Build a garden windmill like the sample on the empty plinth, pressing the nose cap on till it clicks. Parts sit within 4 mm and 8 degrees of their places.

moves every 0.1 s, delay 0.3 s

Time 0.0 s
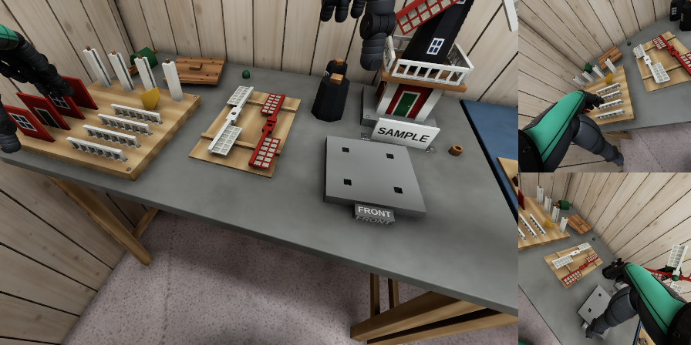C550 R521520310501600499495501600096t515488623i521606624m504606625r487607622l472604602e602499270 L429545314500600501504501400096t515512623i521394624m504394625r488393622l472396602e375542242 E497536

hold
Lm500502500
Li498500500m500519499r500511501l500502501
Li496500500m500544485r500542494l502524507
Li495500500m501555462r502563467l506554496
Lm502541456r503551448l507561468
Li498500500m502517469r502523457l504537454
Ll502511463
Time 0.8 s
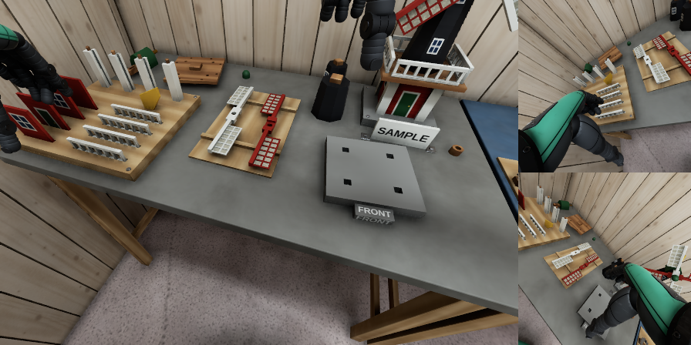C550 R521520310501600499495501600096t515488623i521606624m504606625r487607622l472604602e602499270 L429545314500600501504501400086t515512623i518395624m504428617r487423620l473411608e375542242 E497536

Lm500501494l501500487
Lm500500496r500499495l501500495
Lm500500497r500499496 B501501496
Ll500500498 B505504487
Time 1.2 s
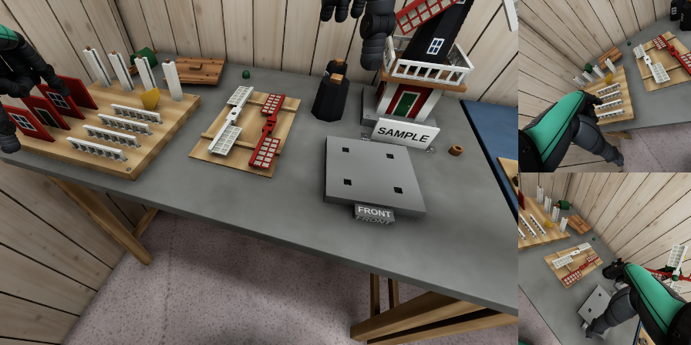C550 R521520310501600499495501600096t515488623i521606624m504606625r487607622l472604602e602499270 L429545314500600501504501400072t515512623i515395624m506456578r490460571l479461563e375542242 E497536

L500500500r500500499l500500499 B510509473
B516513460
B520516448
B524518439
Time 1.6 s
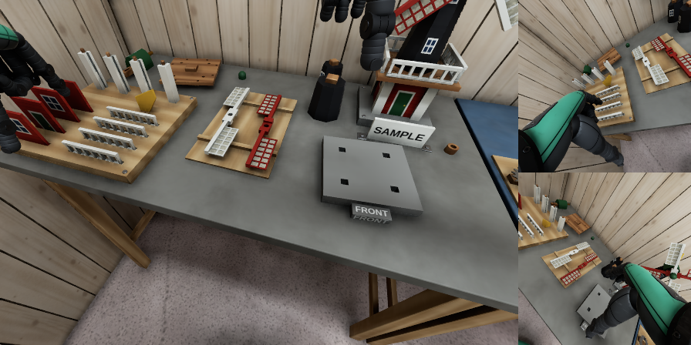C550 R521519310501600500495500600096t515488623i521606624m504606625r487607622l472604602e601499271 L429544315500600501504501400072t515512623i515394624m506456575r490460567l479461560e375542242 E497536

B527520431
B530522425
B531523422
B531523422
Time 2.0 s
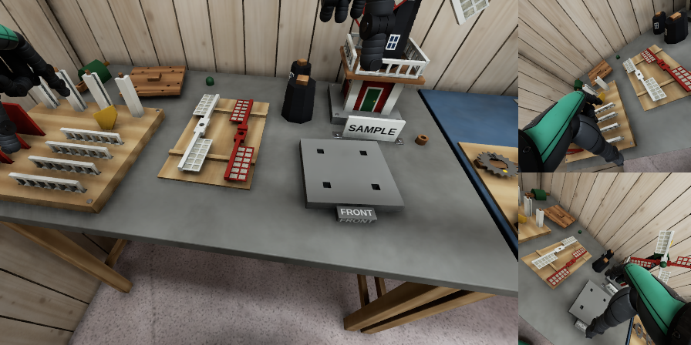C550 R521520310501600500495501600096t515488623i521606624m504606625r487607622l472604602e601499272 L429545314501600501504501400072t515512623i515394624m506456575r490460566l479461560e375542237 E497536

B529522425
B527520431
B524518439
B520516448
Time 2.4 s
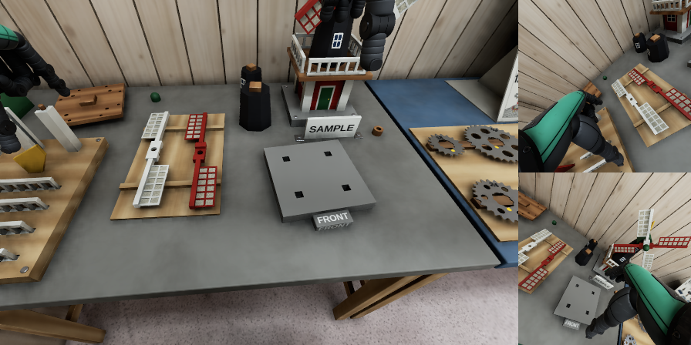C550 R521520310501600499495501600096t515488623i521606624m504606625r487607622l472604602e602499270 L429545314501600501504501400072t515512623i515394624m506456575r490460566l479461560e375542242 E497536

B515512460
B510508473
B505504487
hold
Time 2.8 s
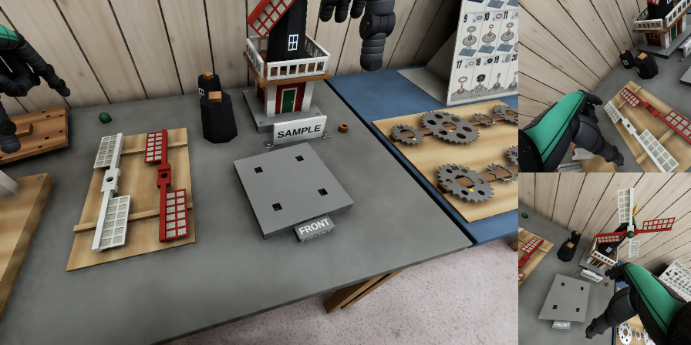C550 R521520310501600499495501600096t515488623i521606624m504606625r487607622l472604602e601499271 L429545314500600500504500400072t515512623i515394624m506456575r490460566l479461560e375542239 E497536

hold
hold
hold
hold
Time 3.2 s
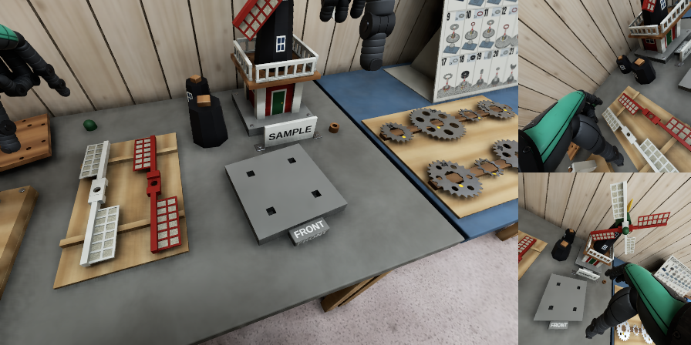C550 R521520310501600499495501600096t515488623i521606624m504606625r487607622l472604602e602499270 L429545314500600501504501400072t515512623i515394624m506456575r490460566l479461560e375542242 E497536

R500497499 L500497499
R500492498e499498503 L500492499e501495500
R500486498501500500500e498495504 L500486499501500500500e502490499
R500482498e498489502 L500481499e503484497
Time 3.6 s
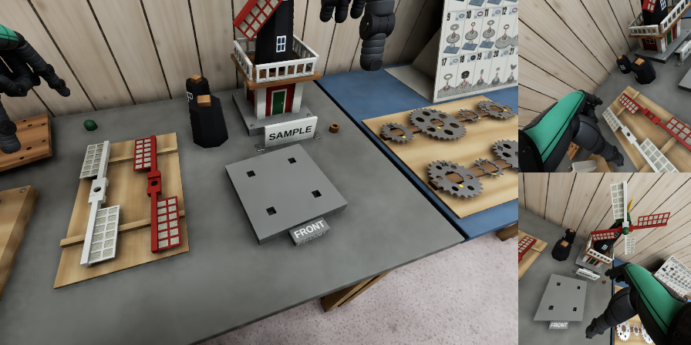C550 R521520310501600499495501600096t515488623i521606624m504606625r487607622l472604602e602499270 L429545314500600501504501400072t515512623i515394624m506456575r490460566l479461560e375542242 E497536

R501479498e498485499 L501479498e503481497
R500474499e498481498 L501474499e504479500
R500472500e496481499 L500472499e505480503
R500474501e497481498 L500475500e504480501
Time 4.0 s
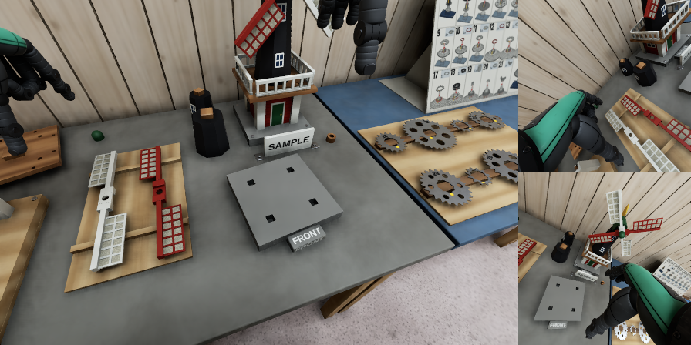C548 R521520313501600500495500600096t515488623i521606624m504606625r487607622l472604602e601504275 L429545317500600502504502400072t515512623i515394624m506456575r490460566l479461560e376545245 E497536

R500479500e498481497 L500478500e503480498
R500480500e499481496 L500479500e503479497
R500479500e499480496 L500478500e503479497
R500478500e499480496 L500479500e503479497
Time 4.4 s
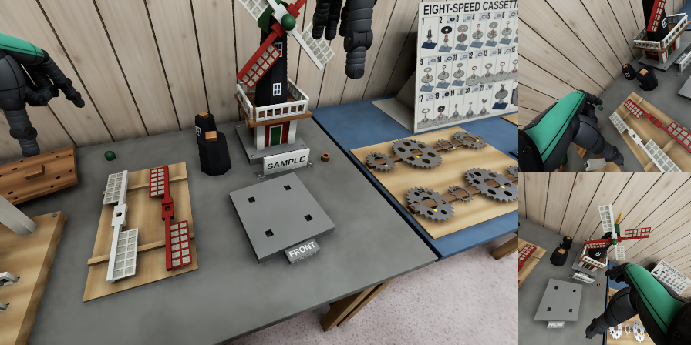C545 R520520318501600500495500600096t515488623i521606624m504606625r487607622l472604602e599507279 L428545322500600501504501400072t515512623i515394624m506456575r490460566l479461560e377548250 E497536

R500477500e499479496 L500478500e502479497
R500480500e499481496 L500479500e502479497
R500480500e499482497 L501479500e503481499
R500480500e499482497 L500480500e503481498
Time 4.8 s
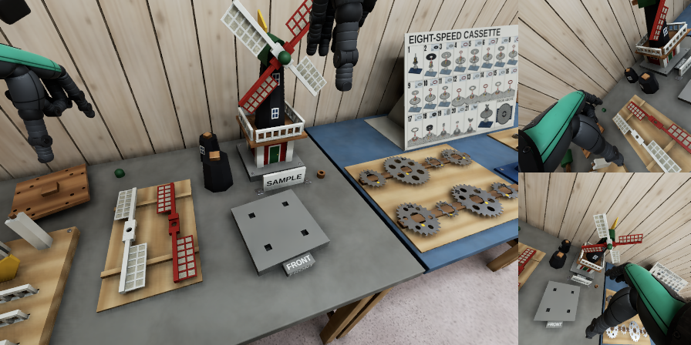C543 R520522322501600500495500600096t515488623i521606624m504606625r487607622l472604602e598509282 L428547327500600501504501400072t515512623i515394624m506456575r490460566l479461560e378550254 E497536

R500479500e499480497 L500479501e502480498
R500479500e499480497 L500479500e502480499
R500480501e499482498 L500480500e502481499
R500482501e499483498 L500483500e502482498
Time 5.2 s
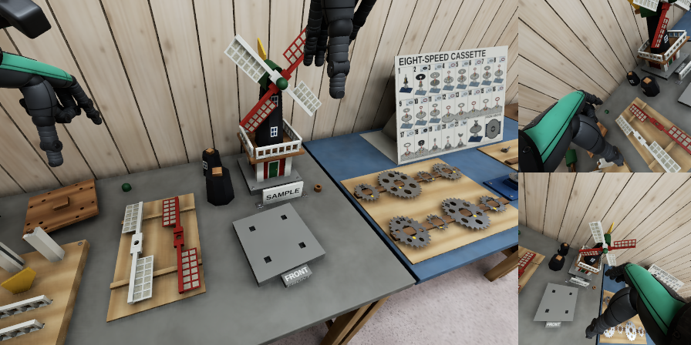C541 R520524326500600500495500600096t515488623i521606624m504606625r487607622l472604602e597510284 L428548330500600501504501400072t515512623i515394624m506456575r490460566l479461560e379550257 E497536

R500482501e499483498 L500482501e502482498
R500481500e499483499 L500481500e502482499
R500480500e499482499 L500480500e502482500
R500482500e499483499 L501482500e502482499
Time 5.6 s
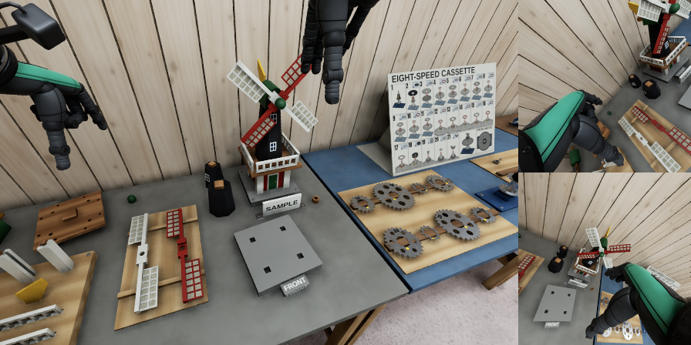C539 R520525329501600500495500600096t515488623i521606624m504606625r487607622l472604602e597512286 L428550333500600501504501400072t515512623i515394624m506456575r490460566l479461560e380553259 E497536

R500482500e499483499 L500482500e502482499
R501482501e499483500 L500482500e502482499
R501483501e500483500 L500483500e502482499
R500486500499500500500e501484500 L500486501e501482497
